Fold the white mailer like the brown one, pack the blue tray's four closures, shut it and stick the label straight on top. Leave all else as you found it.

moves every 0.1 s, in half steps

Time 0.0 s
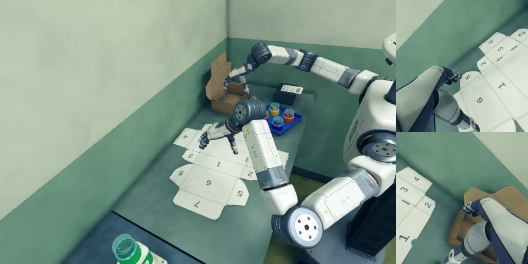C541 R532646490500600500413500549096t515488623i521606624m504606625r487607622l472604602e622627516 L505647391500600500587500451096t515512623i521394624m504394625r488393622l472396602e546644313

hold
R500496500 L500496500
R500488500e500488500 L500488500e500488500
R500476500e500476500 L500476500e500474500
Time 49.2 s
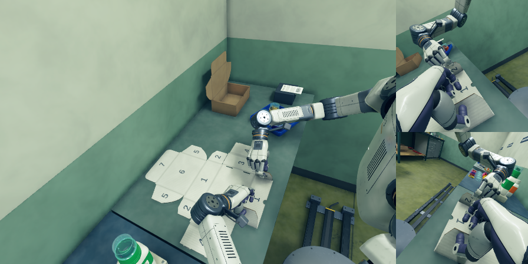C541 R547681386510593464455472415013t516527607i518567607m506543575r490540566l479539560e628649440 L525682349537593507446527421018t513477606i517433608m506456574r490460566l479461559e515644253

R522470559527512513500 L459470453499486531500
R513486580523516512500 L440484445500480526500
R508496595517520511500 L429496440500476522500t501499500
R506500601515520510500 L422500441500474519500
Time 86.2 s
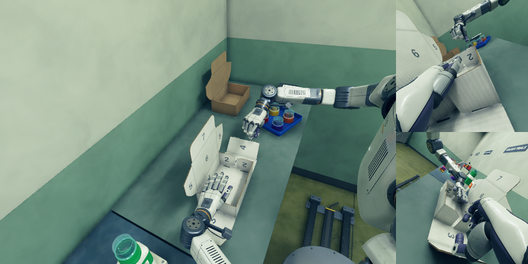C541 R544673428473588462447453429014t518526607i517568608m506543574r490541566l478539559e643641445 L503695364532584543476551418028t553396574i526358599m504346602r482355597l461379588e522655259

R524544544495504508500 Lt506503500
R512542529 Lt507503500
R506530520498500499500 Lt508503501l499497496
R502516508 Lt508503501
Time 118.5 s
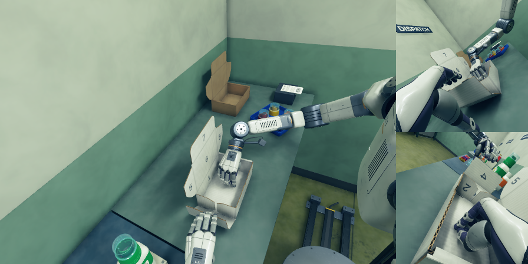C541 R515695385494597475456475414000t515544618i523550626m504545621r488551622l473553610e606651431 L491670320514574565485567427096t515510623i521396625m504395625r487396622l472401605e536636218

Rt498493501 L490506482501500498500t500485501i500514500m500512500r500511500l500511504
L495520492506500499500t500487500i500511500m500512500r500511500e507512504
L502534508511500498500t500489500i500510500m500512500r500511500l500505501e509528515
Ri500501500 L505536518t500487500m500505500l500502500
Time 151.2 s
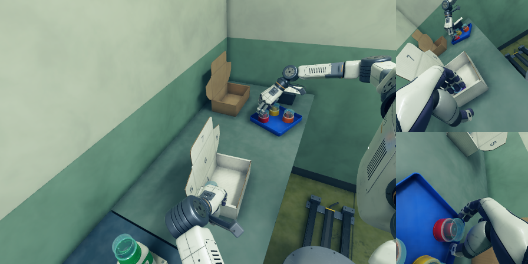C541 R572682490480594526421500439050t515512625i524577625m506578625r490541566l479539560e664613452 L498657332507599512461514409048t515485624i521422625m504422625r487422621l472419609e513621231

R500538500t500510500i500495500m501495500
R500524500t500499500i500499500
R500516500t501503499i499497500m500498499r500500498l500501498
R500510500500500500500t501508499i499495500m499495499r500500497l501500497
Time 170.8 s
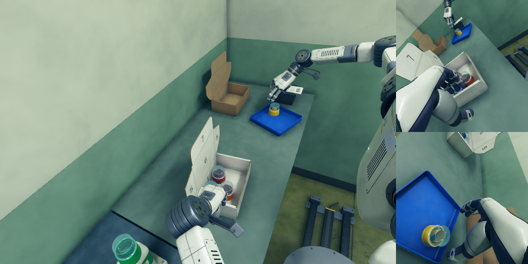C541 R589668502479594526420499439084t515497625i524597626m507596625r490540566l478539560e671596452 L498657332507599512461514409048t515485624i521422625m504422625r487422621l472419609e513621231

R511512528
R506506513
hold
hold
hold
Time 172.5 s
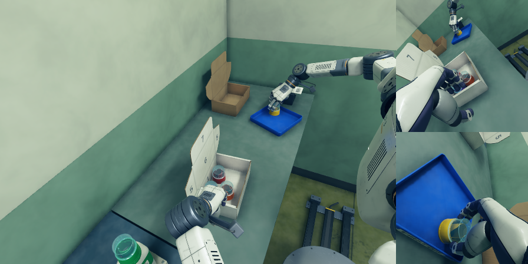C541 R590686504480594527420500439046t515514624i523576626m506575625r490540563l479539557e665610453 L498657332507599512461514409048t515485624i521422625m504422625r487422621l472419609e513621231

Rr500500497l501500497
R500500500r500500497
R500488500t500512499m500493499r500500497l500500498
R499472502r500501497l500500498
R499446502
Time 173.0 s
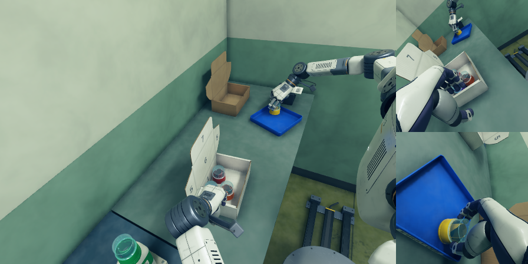C541 R590684504480594527420500439046t515514624i524575625m506575626r490540559l479539554e666608453 L498657332507599512461514409048t515485624i521422625m504422625r487422621l472419609e513621231

R500426500t500513498r500501498l500501498
R498406496
R493402488500498500500
R474414467500494500500r500501499l500501499
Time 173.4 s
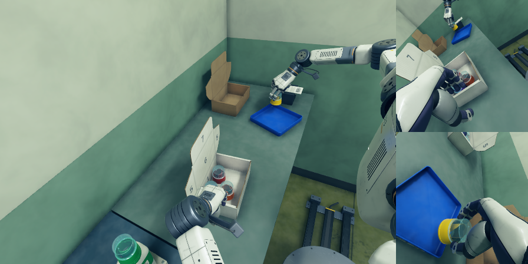C541 R589666504480594527421500439046t514514624i524575625m506575626r490541557l479540552e670598452 L498657332507599512461514409048t515485624i521422625m504422625r487422621l472419609e513621231

R457442441500490500500
R441468425500486500500
R437488417500484500500t501512499r499502499l500501499
R435500416498484499500
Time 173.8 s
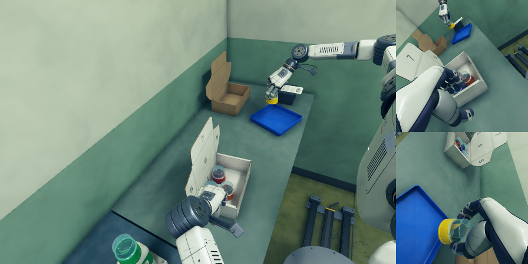C541 R578658489478594525427501432046t514514624i524575625m506575626r490542556l478541551e670596452 L498657332507599512461514409048t515485624i521422625m504422625r487422621l472419609e513621231

R433500415497484501500
R434500413499486502500e476530508
R436500414500486500500
R434498413500484500500
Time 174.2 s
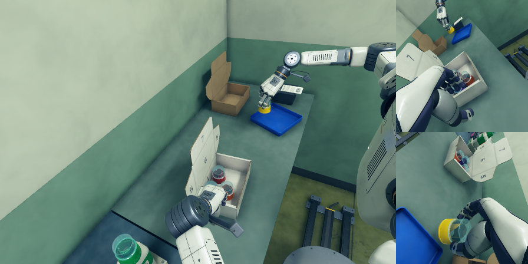C541 R564657471475594522434501425046t515514624i524575625m506575626r490543555l478542550e665603454 L498657332507599512461514409048t515485624i521422625m504422625r487422621l472419609e513621231

R436500414500484500500
R435500416499484502500
R435500416499484502500
R434500413499484502500
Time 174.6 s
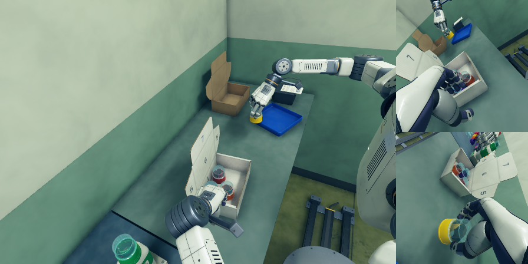C541 R550658453472594519444500417046t515514624i524575625m506575626r490543555l478542550e654614455 L498657332507599512461514409048t515485624i521422625m504422625r487422621l472419609e512621231

R434498413500484500500
R434500413500484500500
R433500415500486500500
R436500414500486500500
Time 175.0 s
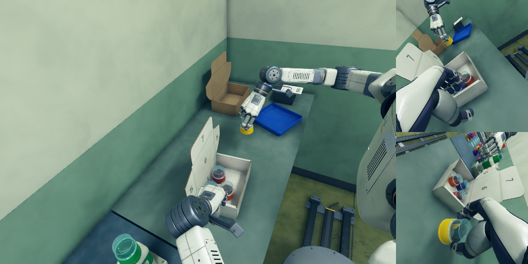C541 R536657434471594516453500412046t515514624i524575625m506575626r490543555l478542550e638623455 L498657332507599512461514409048t515485624i521422625m504422625r487422621l472419609e512621231

R440500412500486500500e421524490
R449506406499488502500
R458510402
R469516397500496500500
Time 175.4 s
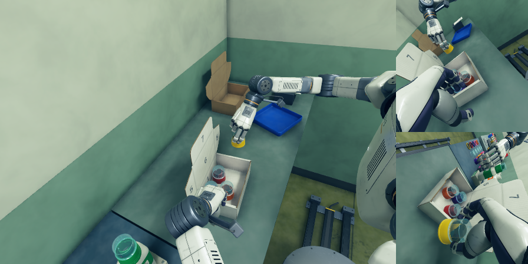C541 R524659415469594513460500408046t515514624i524575625m506575626r490543555l478542550e623629452 L498657332507599512461514409048t515485624i521422625m504422625r487422621l472419609e512621231

R476518397500498500500
R482516413
R486512429
R492508452
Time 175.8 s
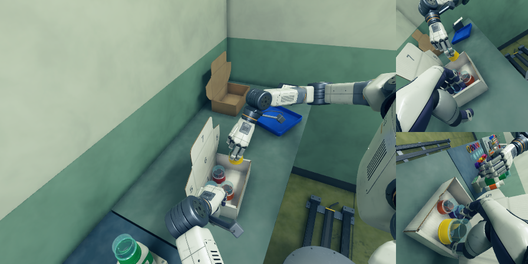C541 R520662396469594513461500408046t515514624i524575625m506575626r490543555l478542550e613634447 L498657332507599512461514409048t515485624i521422625m504422625r487422621l472419609e512621231

R496506469
R498504485
R499500494
hold
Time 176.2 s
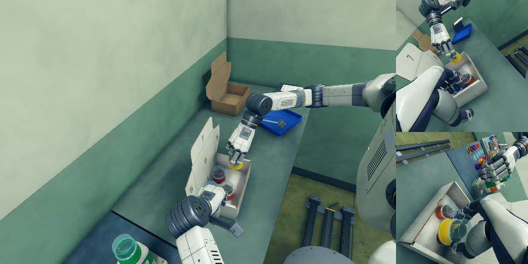C541 R519663391469594513461500408046t515514624i524575625m506575626r490543555l478542550e610635445 L498657332507599512461514409048t515485624i521422625m504422625r487422621l472419609e513621231

hold
R501522503
R501548503
R501572503
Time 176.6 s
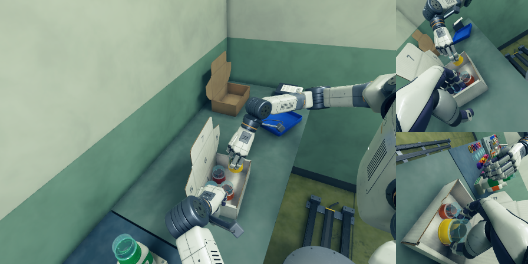C541 R519669392469594513461500408046t515514624i524575625m506575626r490543555l478542550e612637445 L498657332507599512461514409048t515485624i521422625m504422625r487422621l472419609e513621231

R499584502
R500578500t500513498
R501562498
R501538498
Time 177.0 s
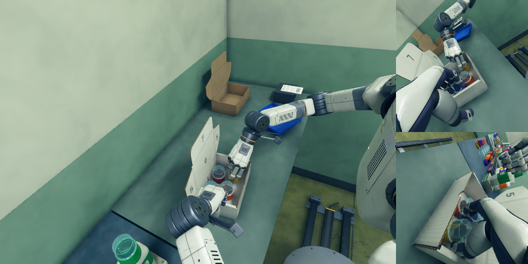C541 R519684392469594513461500408046t514514624i524575625m506575626r490543555l478542550e615643442 L498657332507599512461514409048t515485624i521422625m504422625r487422621l472419609e513621231

R499522502
R490512505
R483508508
R487504506
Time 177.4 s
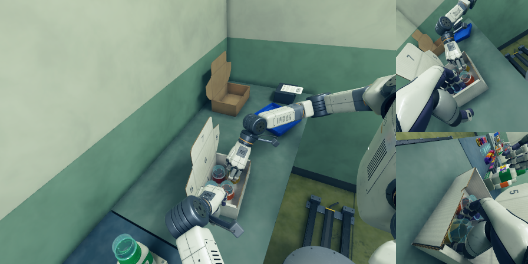C541 R517687393469594513461500408046t514514624i524575625m506575626r490543555l478542550e614644441 L498657332507599512461514409048t515485624i521422625m504422625r487422621l472419609e513621231

hold
hold
R499500502t500509499i499496499m500495498
R499496502t500503500i500499500m500498500
R500492500t500499500i500501500m500501500
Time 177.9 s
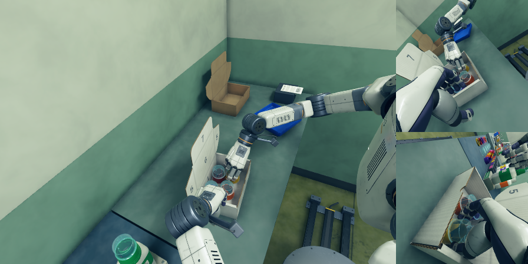C541 R517686393469594513461500408047t514513624i524575625m506576626r490543555l478542550e613644441 L498657332507599512461514409048t515485624i521422625m504422625r487422621l472419609e513621231

R500486500t500497500i500503500m500503500
R500474500t500495500i500505500m500505500
R501458498t500484500i500517500m500519499r500498504l501498504
R504438498t501479499i500518500m500519499r500499504l500499503
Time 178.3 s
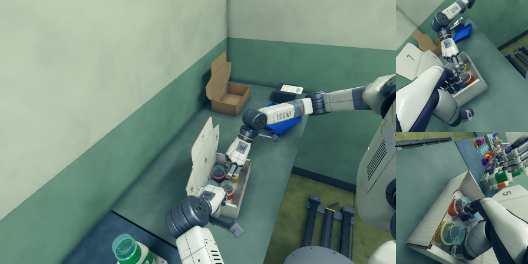C541 R517679393469594513461500408070t514503625i524588626m506588626r490542558l478541553e613642442 L498657332507599512461514409048t515485624i521422625m504422625r487422621l472419609e513621231

R506424499t501486499m500513499r500498507l501498505
R504428500t501495500m500504500r500499504
R504442498t500502500r500500503l500500502
R501458498t500504500r500500502l500500502
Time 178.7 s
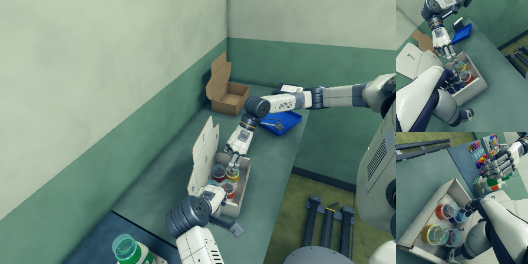C541 R518665392469594513461500408086t515495624i524596625m506596625r490541563l478540556e611637445 L498657332507599512461514409048t515485624i521422625m504422625r487422621l472419609e513621231

R501472498t500503500r500500502
Rr500500502
R500496500r500500502l501500502
hold
Rr500499501
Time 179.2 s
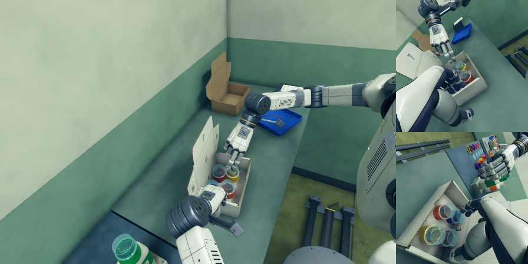C541 R518663392469594513461500408084t515497624i524596625m506596625r490541566l479539559e610636445 L498657332507599512461514409048t515485624i521422625m504422625r487422621l472419609e513621231

R502498504t500508500i500493500m500494500
R511492519t500514500i500487500m500488500 L495496504503506502500
R524482541500498500500t500513500i500487500m500488500 L490490505508512505500
R536472566500494500500t500511500i500489500m500488500 L484486511513518509500
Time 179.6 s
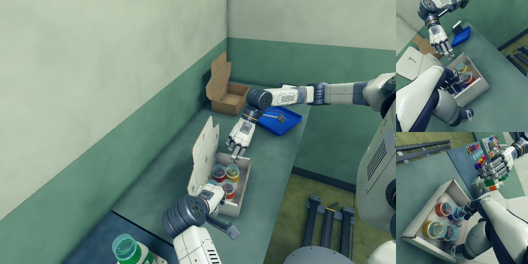C541 R521660398469594513462500407059t515510624i524583625m506584625r490540566l479540559e613634447 L496655333506599515455516412048t515485624i521422625m504422625r487422621l472419609e512621232

R541464581497490501500t500511500i500495500m500495499r500500499 L480484513516522508500
R526464578494480506500t500503500i500497500m500496500r501500500 L478482512518524509500
R505468567490470508500t500508499i500495499m500495499r500500499 L475482513517526511500
R488474549490466508500t501521496i499487499m500487498r500500497l500500498 L475484513517526511500
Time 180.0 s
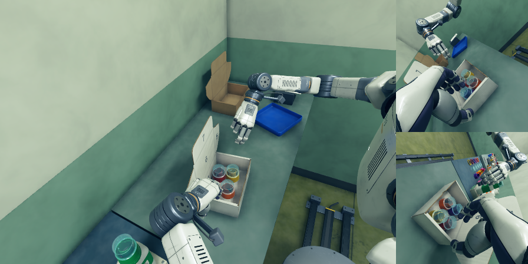C541 R525653413464593503478494403042t515519624i524576625m506577625r490540565l479540559e622629452 L492651336503596527439523424048t515485624i521422625m504422625r487422621l472419609e510624236

R477478540490464508500t500498500i500501500m500500501r500500501l500499500 L475484513517524511500
R475482536490464508500m500504501 L475482513517524511500
R476482534489464510500r500500502 L477482514517526511500e486504529
R476482534489464510500 L477484514517526511500e486500529
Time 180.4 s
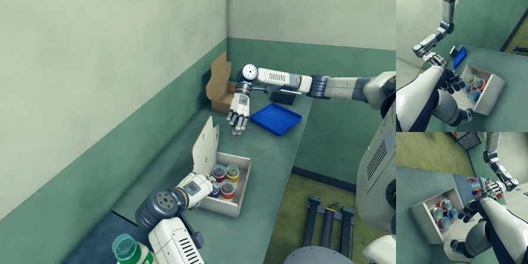C541 R520649420459590485505486401047t515516624i524578625m506578625r490540566l479539559e614628451 L487648339502592539425527440048t515485624i521422625m504422625r487422621l472419609e508625242

R475480536489464510500 L477484514517524511500
R475482536490464508500 L475484513517524511500
R475482536492466509500 L475482513517524511500
R473482535492466509500 L475482513517526511500
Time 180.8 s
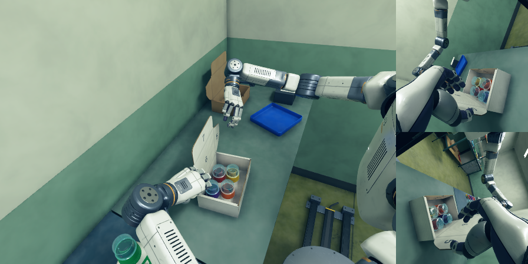C541 R515644427459585468531480407048t515515624i524579625m506578625r490540566l479539559e601625448 L482644343503587550413527458048t515485624i521422625m504422625r487422621l472419609e505626248

R474482533490466508500 L477482514515524510500
R477484528491470506500 L479486510513520509500
R482488524494476506500 L483490508512516508500
R488492516497482505500e459462483 L488494507508512505500
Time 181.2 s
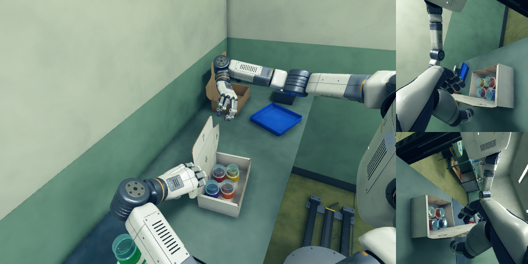C541 R511641432463581454551476417048t515515624i524579625m506578625r490540566l479539559e586616442 L478641345505581558407525474048t515485624i521422625m504422625r487422621l472419609e503625256

R494494510498490503500e473468494 L492494505505508503500
hold
R499500502500498500500
L500500500500500500500
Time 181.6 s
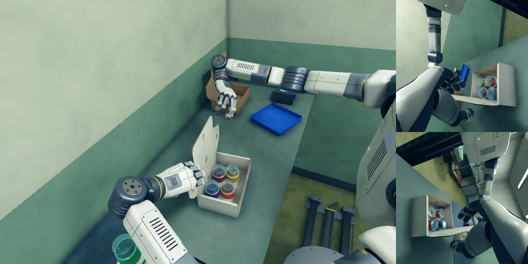C541 R510640433464580452554476419048t515515624i524579625m506578625r490540566l479539559e583612441 L477640346506581559406524477048t515485624i521422625m504422625r487422621l472419609e502625258

hold
R498502499t500506500i500495500m500495500 L501504503t500495500i500505500m500505500r500505500l500505500
R491516492 L502516511
R482532484m500495500 L503530521t500495500i500505500r500505500l500505500
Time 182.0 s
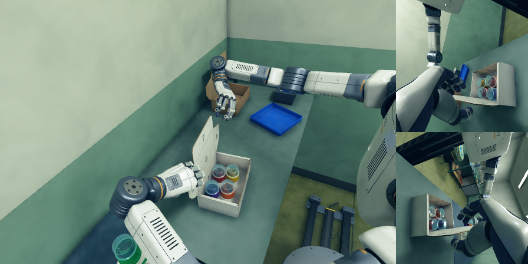C541 R509642432464580452554476419039t515520624i524574625m506574625r490540566l479539559e582613440 L477642347506581559406524477039t515481624i521426625m504426625r487426622l472423609e502626258

R473542476t500504500i500496500m500495500 L501542529498498499500t500496500i500505500m500504500r500505500l500505500
R471542474499498497500i500496500m500495500 L499544531i500505500m500504500r500505500l500505500
R480532480t500503500i500496500m500495500 L499532523t500497500i500505500m500504500r500505500l500505500
R489518488t500503500i500496500m500495500 L500518514501498498500t500497500i500505500m500504500r500505500l500505500
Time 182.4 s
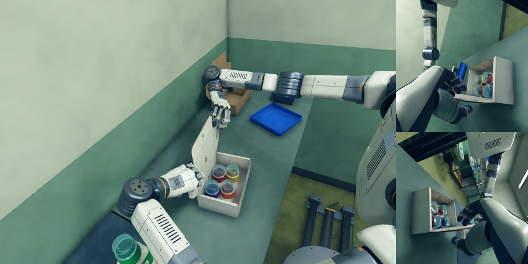C541 R504650427465580451554475420030t515523624i524570625m506568625r490540566l479539559e576614435 L477650352506581558406525476031t515477624i521432625m505431625r487432622l472429609e502629263

R496508495t500503500i500496500m500495500 L503508507t500497500i500505500m500504500r501500500l500505500
Rt500504500i500496500m500495500 Lt500497500i500505500m499504500r500499500l500505500
Ri500496500m500495500 Lt500496500i500505500m499504500r500498500l500505500
Rt499504500i500496500m500495500 Lt500496500i500505500m500504500l500505500
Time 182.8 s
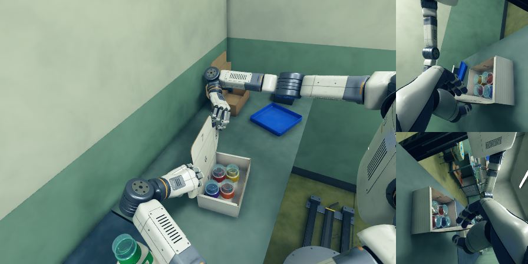C541 R504651427465580452554475420021t516527624i524565625m506562626r490540566l479539559e575614434 L478651353506581559407526475021t515473624i521439625m504436625r487431622l472436609e503630263

Rt499504500i500496500m500495500 Lt500496500i500505500m500505500l500505500
Rt500504500i500496500m500495500 Lt500496500i500505500m500505500l501505500
Rt500504500i500496500m500494499 Lt500496500i500505500m500505500l501505500
R502502501500502500500t500504500i500496500m500497499 Lt500501500i500505500m500505500l500505500
